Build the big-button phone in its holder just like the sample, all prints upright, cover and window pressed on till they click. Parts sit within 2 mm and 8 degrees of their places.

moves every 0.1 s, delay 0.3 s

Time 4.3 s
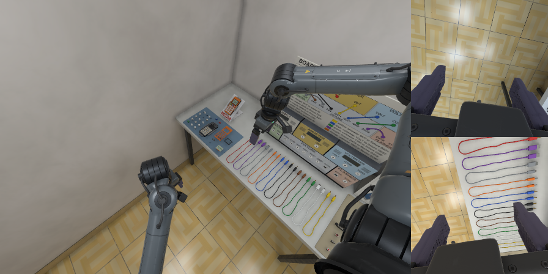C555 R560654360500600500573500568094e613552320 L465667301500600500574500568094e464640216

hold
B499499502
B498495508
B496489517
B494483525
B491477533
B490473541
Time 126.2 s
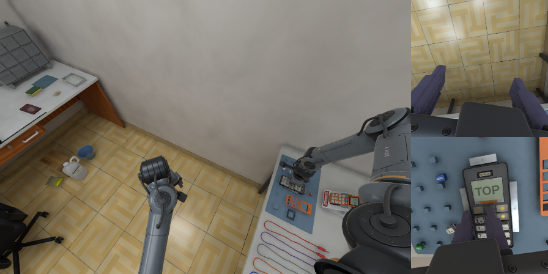C554 R623726334519598510456517412020e623585313 L467666299500600500574500567094e466639215

R494496521498512507500
R493497528498514508500
R492499530498514508500
R492501528497514507500
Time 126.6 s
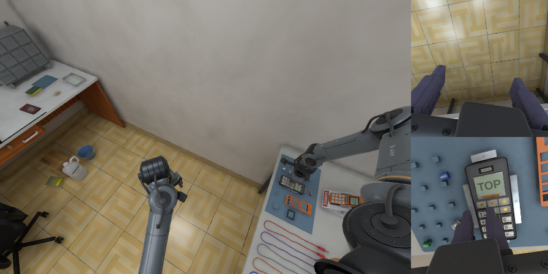C554 R623723336516598507449514415020e624582312 L467666299500600500574500567094e466639215

R494503520498512506500
R496503512499509505500
R499502504499505503500
R500501501
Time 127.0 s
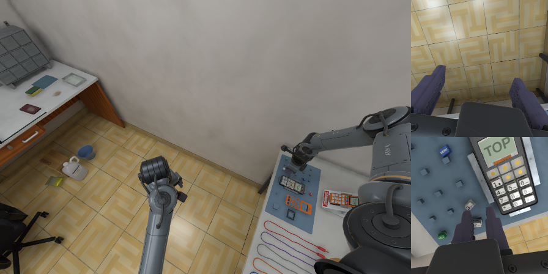C554 R620722349505600501431504428020e621585315 L467666299500600500574500567094e466639215

hold
hold
R500504500
R500508499
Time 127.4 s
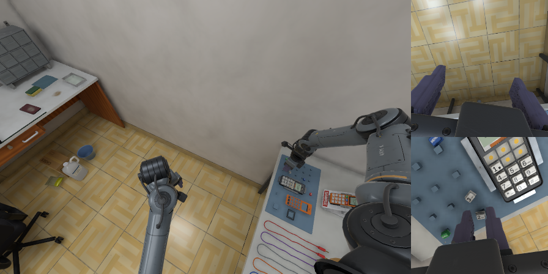C554 R618723352500600500425500434020e620587315 L467666299500600500574500567094e466639215

R500508499
R500506500
R501504500
hold
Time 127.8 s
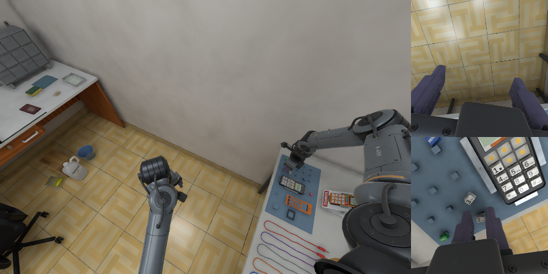C554 R618726352500600500425500434020e619589316 L467666299500600500574500567094e466639215

R500501500
R499500501500500500489
hold
R500500500
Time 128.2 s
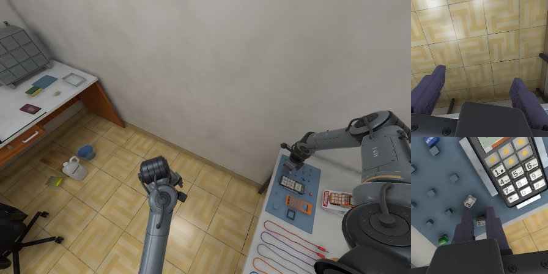C554 R619727352500600500425500434020e618590316 L467666299500600500574500567094e466639215

hold
hold
hold
hold
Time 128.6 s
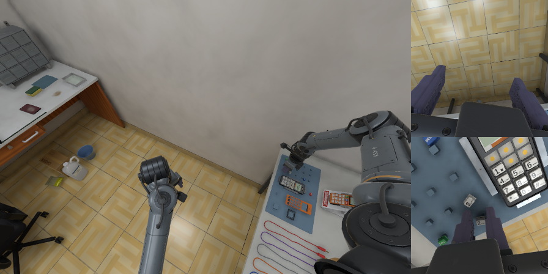C554 R619727352500600500425500434016e618590316 L467666299500600500574500567094e466639215

R500498500500500500497
R500495500500500500497
R500493500500500500497
R500492499500500500497
R502492494501496498505
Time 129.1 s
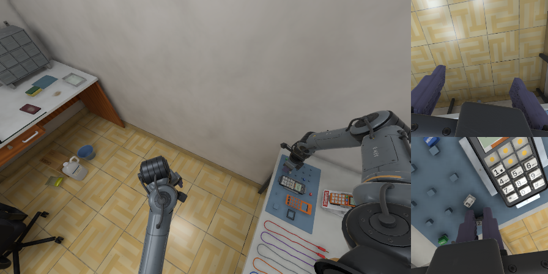C554 R619727352500600500425500434013e618590316 L467666299500600500574500567094e466639215

R503494487502491495500
R504496476502488493500
R505497467502486493500
R506499463502486492500
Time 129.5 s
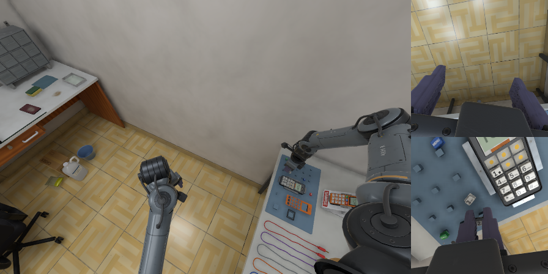C554 R619723350503600501428503431012e620587315 L467666300500600500574500567094e466639215

R506501466502486492500
R504504477502488494500
R503505487501491495500
R501503494501495497500
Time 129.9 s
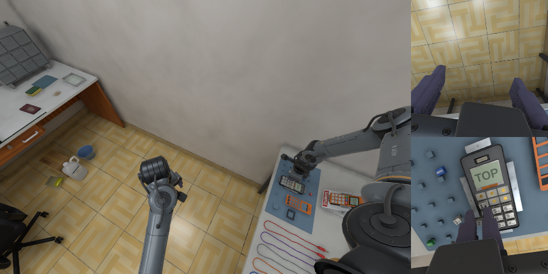C554 R621722336514599506445513418012e625582312 L467666299500600500574500567094e466639215

hold
hold
R500500500
hold
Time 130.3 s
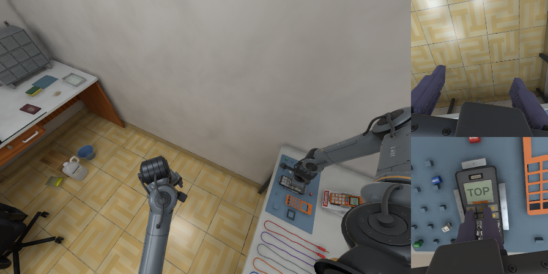C554 R622724330519598510456518412012e625582312 L467666299500600500574500567094e466639215

R500503500
R500506500
R500506500
R499504500
R499502500
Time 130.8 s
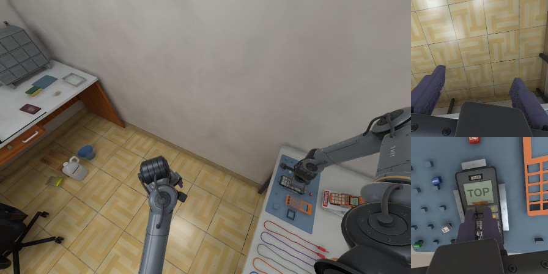C554 R622724330519598510455518412012e625583312 L467666299500600500574500567094e466639215

R498501500
R498500499
hold
hold
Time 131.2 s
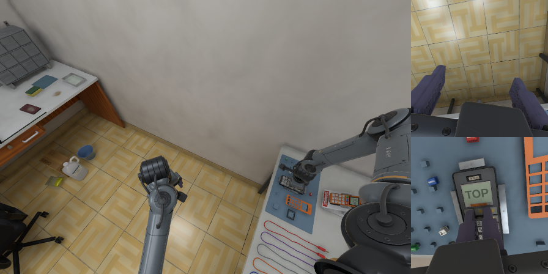C554 R622726330519598510455518412012e624584313 L467666299500600500574500567094e466639215

R499500500499500500510
R499500500499500500508
hold
hold
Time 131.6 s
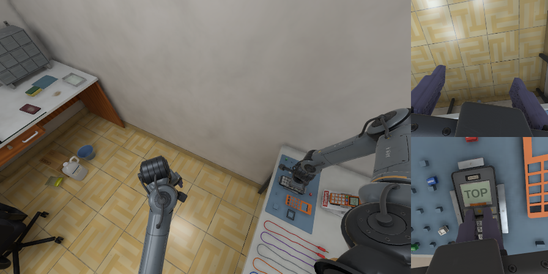C554 R622726330519598510455518412012e624585313 L467666299500600500574500567094e466639215

R500499500
R500496500
R500492501500499501500
R502492505499495502500
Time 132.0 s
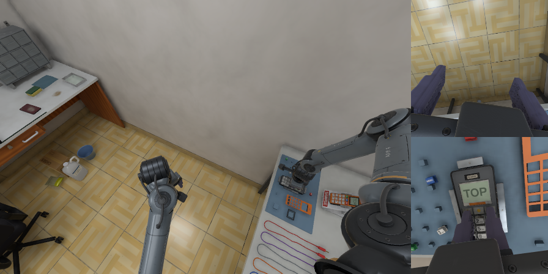C554 R621726330519598509455517412020e624585313 L467666299500600500574500567094e466639215

R504494511497491504500
R506496521496488505500
R508497529495487506500
R509499531495487507500
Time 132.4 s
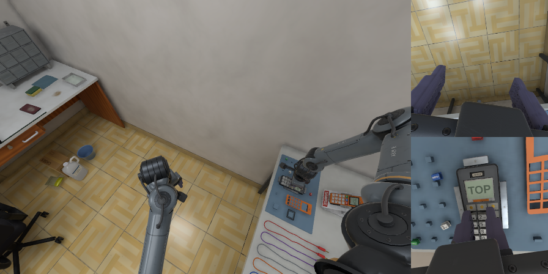C554 R622723332516598509460515410020e625582312 L467666299500600500574500567094e466639215

R508501529495486506500
R506503520496488505500
R502503512497491505500
R502502504498495502500
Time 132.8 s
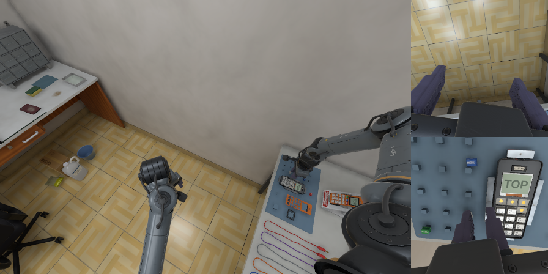C554 R626722344505600504478505403020e625582312 L467666300500600500574500567094e466639215

R501501501
R500500500500500500500
hold
R500501500
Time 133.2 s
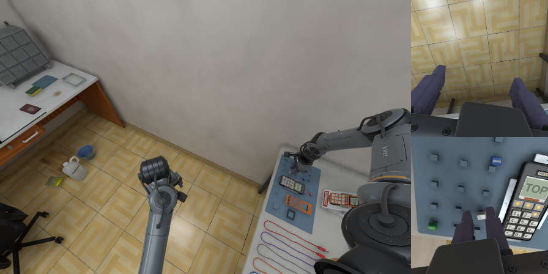C554 R627723349500600500489500401020e622586314 L467666299500600500574500567094e466639215

R500505499
R500508499
R500508499
R499506500
R500503500
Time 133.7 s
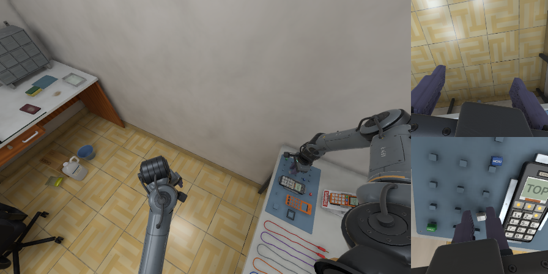C554 R627725348500600500489500401020e622587314 L467666299500600500574500567094e466639215

R501502500
hold
hold
R500500500500500500489
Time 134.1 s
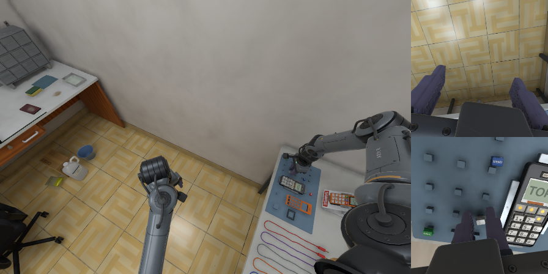C554 R627727348500600500489500401020e620589314 L467666299500600500574500567094e466639215

hold
hold
hold
hold
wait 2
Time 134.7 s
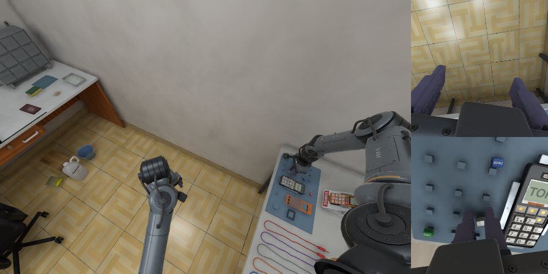C554 R627727348500600500489500401013e620589314 L467666299500600500574500567094e466639215

R500498500500500500497
R500495500500500500497
R500493500500500500497
R499492499500501500506
R498492495502504498500
R496494488503508496500
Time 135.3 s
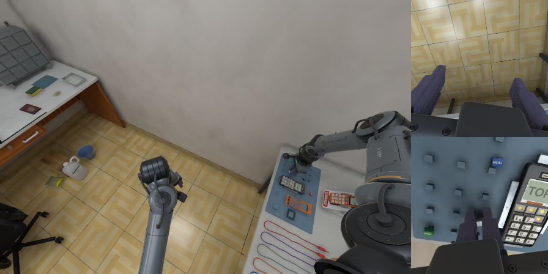C554 R627726348500600500489500401013e621588314 L467666299500600500574500567094e466639215

R493496475504512495500
R490497466505514494500
R489499463505514494500
R490501466505513494500
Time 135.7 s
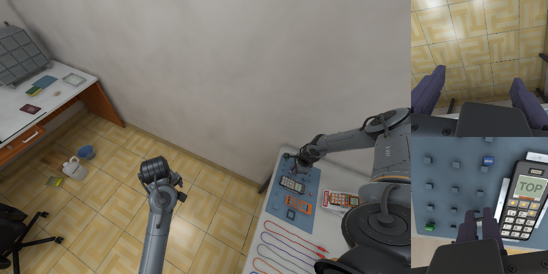C554 R626723346503600502483503402013e624584313 L467666300500600500574500567094e466639215

R493503476504511494500
R496505486503509496500
R498504494502505498500
hold
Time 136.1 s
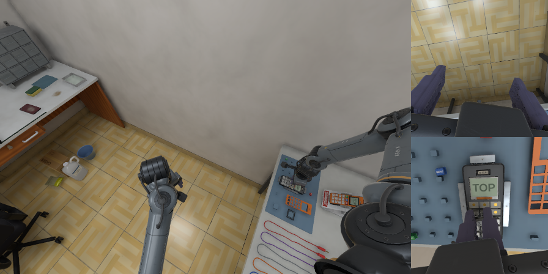C554 R621722330514599508463513408013e627581311 L467666299500600500574500567094e466639215

hold
hold
hold
hold
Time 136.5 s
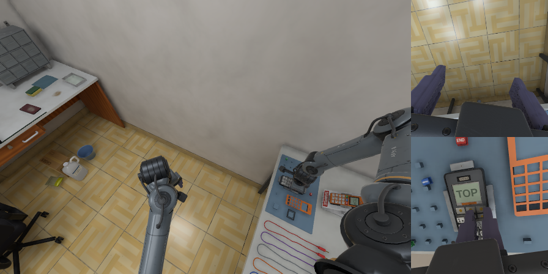C554 R620724327519598510456518412013e626582311 L467666299500600500574500567094e466639215

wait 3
R501503500
R501506500
R500506499499501500500
R499504500
R499502500500500500500
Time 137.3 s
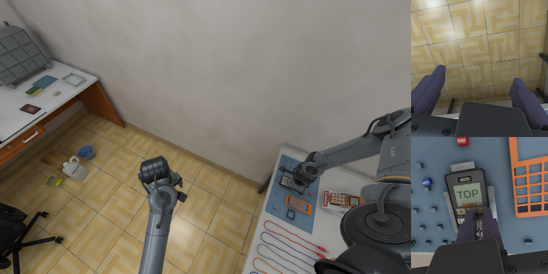C554 R621725327519598510456518412013e625583311 L467666299500600500574500567094e466639215

R498500499
R498500499
hold
hold
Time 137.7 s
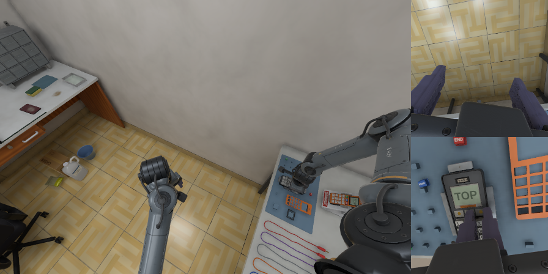C554 R620726327519598509456517412013e624584312 L467666300500600500574500567094e466639215

hold
R499500500500500500510
R499500500500500500508
hold
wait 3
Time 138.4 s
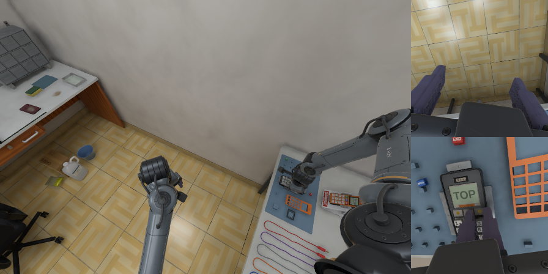C554 R620726327519598509456517412013e624585312 L467666299500600500574500567094e466639215

R501498500
R501493500
R501492504500500501500
R502494510499500502500
R503496520498500503500
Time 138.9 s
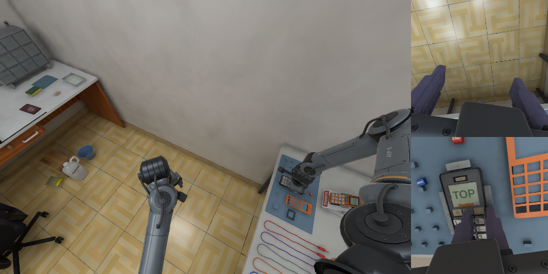C554 R620726326519598509456517412021e625584312 L467666299500600500574500567094e466639215

R506497533498500504500
R507498540498500505500
R508498542497500505500e489505508
R508499542497501504500e485508510
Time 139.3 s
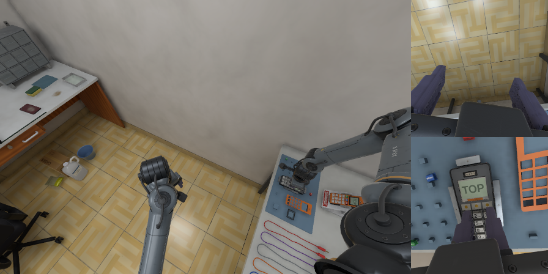C554 R620723331516598508455515412021e626582311 L467666299500600500574500567094e466639215

R507499543498501504500e485513509
R507501540498500504500
R508502538498500504500
R505502532498500504500
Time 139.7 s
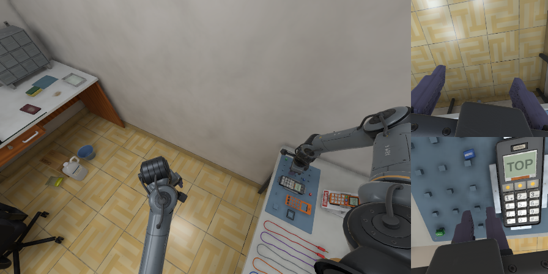C554 R624723350509600504454508412021e621585315 L467666300500600500574500567094e466639215

R503503521499500503500
R502503511499500502500
hold
hold
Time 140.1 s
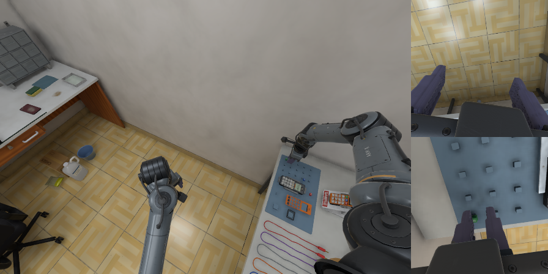C554 R627723366502600500453501412021e613594318 L467666300500600500574500567094e466639215

hold
R500504499
R500508499500499500500
R500508499
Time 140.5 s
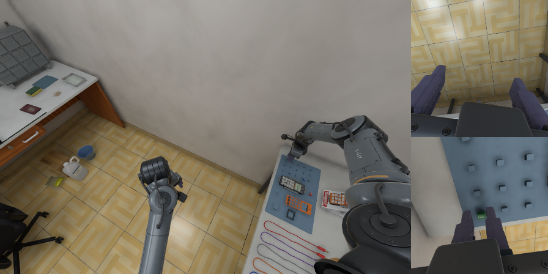C554 R627724369500600499453500412021e610598319 L467666300500600500574500567094e466639215

R500505500
R500504500
hold
hold
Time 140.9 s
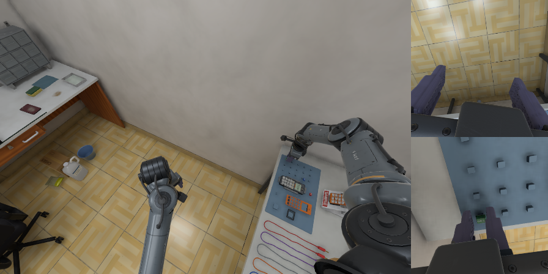C554 R628726369500600499454500411021e609600318 L467666299500600500574500567094e466639215

R500500500501500500489
hold
hold
hold
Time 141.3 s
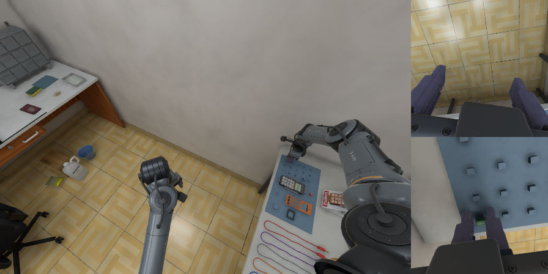C554 R628728368500600499454500411021e608601318 L467666299500600500574500567094e466639215

R500499501
R500498501
R500496500500500500497
R500493500500500500497
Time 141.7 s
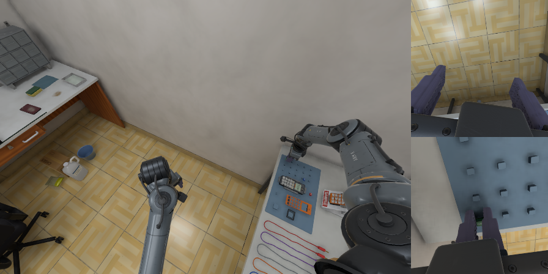C554 R627728368500600500454500411013e608601318 L467666299500600500574500567094e466639215

R500492498500500500497
R501493493500500498497
R501495485501500497497
R500496471502500496505
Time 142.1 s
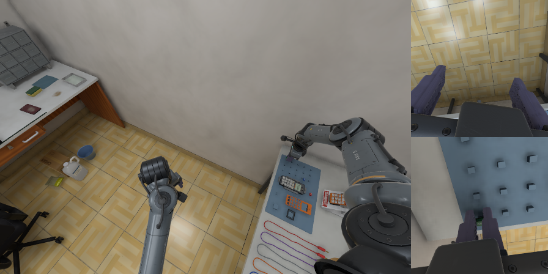C554 R627726369500600500454500411013e610599318 L467666299500600500574500567094e466639215

R500497459503500495500
R499498455503500495500
R499499455503500495500
R499500456503500494500
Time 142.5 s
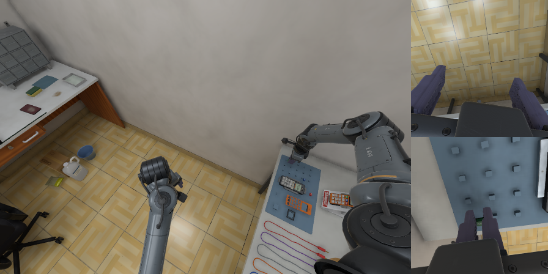C554 R628723361505600502454504411013e616591317 L467666300500600500574500567094e466639215

R500502460502500495500
R500504471502500496500
R501504483502500496500
R500503493
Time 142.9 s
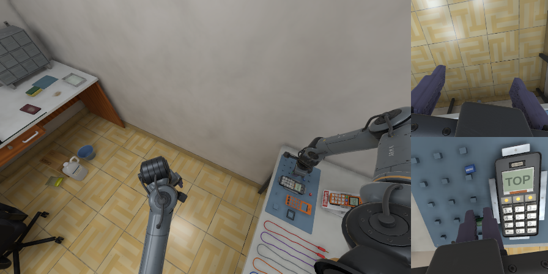C554 R627723342514599507455513412012e625583312 L467666299500600500574500567094e466639215

R500501498
hold
hold
R500504500
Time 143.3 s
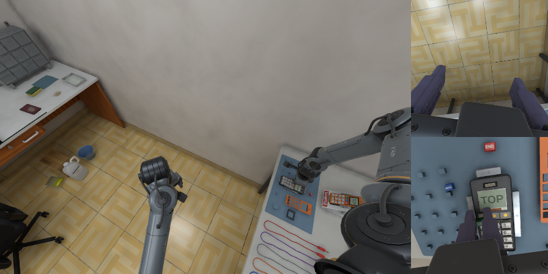C554 R627724333519598510456517412012e625582312 L467666299500600500574500567094e466639215

R501507500
R500506500
R499503500
R499501500
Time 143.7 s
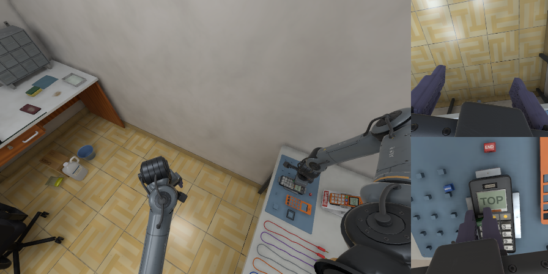C554 R627725333519598510456517412012e625583312 L467666300500600500574500567094e466639215

R498501500
hold
R499500499
hold
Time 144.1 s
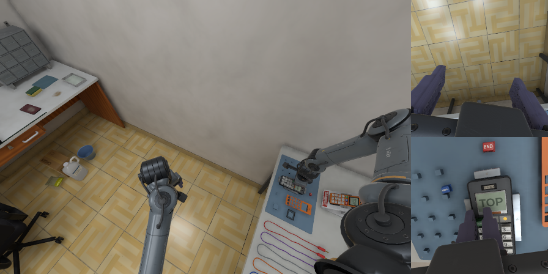C554 R627726333519598510456517412012e624585312 L467666299500600500574500567094e466639215

R499500500
hold
hold
hold
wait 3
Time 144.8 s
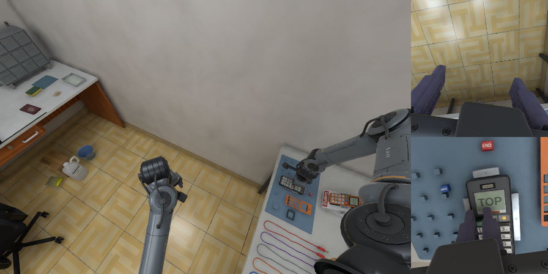C554 R627727333519598510456517412012e624585312 L467666299500600500574500567094e466639215

R498500500500500500510
R498500500500500500508
hold
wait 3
R501498500
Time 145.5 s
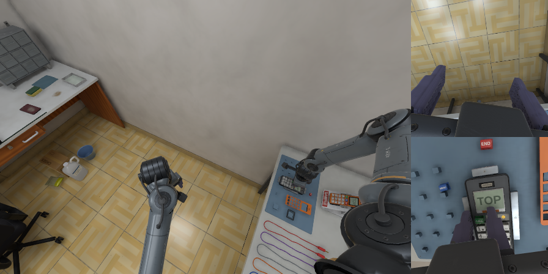C554 R626727333519598510456517412021e624585312 L467666299500600500574500567094e466639215

R501494499
R505491501498499499500
R514492503493498497500
R525495507490498495500
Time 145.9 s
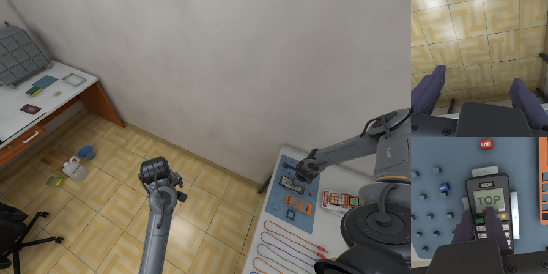C554 R626726332519598510456517412020e624584312 L467666299500600500574500567094e466639215

R538498510488497493500
R538501510488497493500
R527503507489498494500
R514504503493498496500
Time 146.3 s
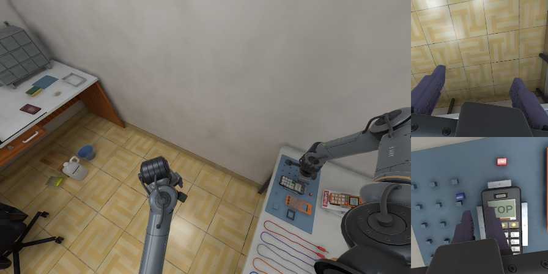C554 R635723334524597500459510409020e625583312 L467666299500600500574500567094e466639215

R505502501497499498500
hold
hold
hold
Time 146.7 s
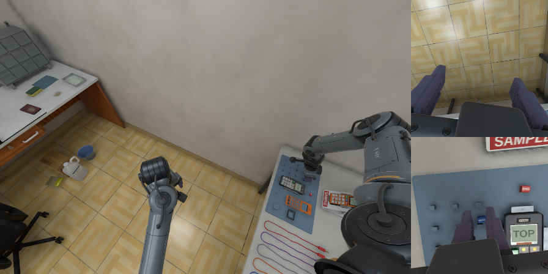C554 R645724337531594487463500407020e619590315 L467666299500600500574500567094e466639215

R499506500500498500500
R499511500500496500500
R499511499500497500500
R500508500
R501504500
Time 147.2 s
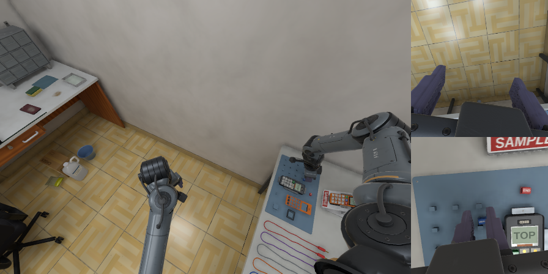C554 R645725337532594487464500407020e618591315 L467666300500600500574500567094e466639215

R500502500
hold
hold
R501500500500500500489
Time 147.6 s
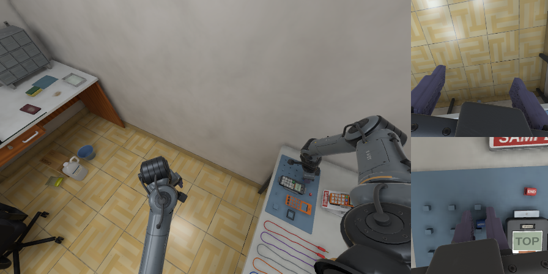C554 R645729337532594488466500406020e617594315 L467666300500600500574500567094e466639215

hold
hold
hold
hold
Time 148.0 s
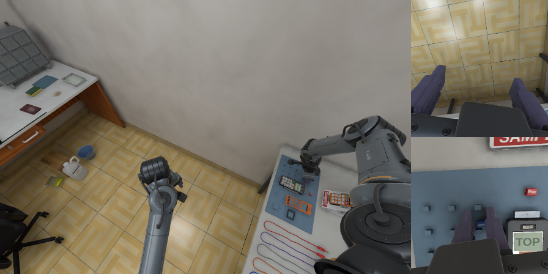C554 R645729337532594488466500406020e617595315 L467666299500600500574500567094e466639215

hold
R500500500500500500497
R500500500500500500497
R500500500500500500497
R501500500500500500497
R501500500500500500505
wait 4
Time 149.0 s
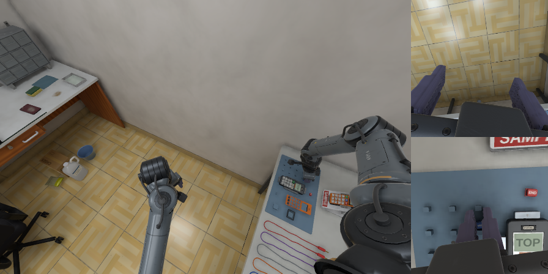C554 R645729337532594488466500406013e617595315 L467666299500600500574500567094e466639215

R499496500
R499492500
R501489500
R500487498
R501490492500504500500
R502495485500508500500
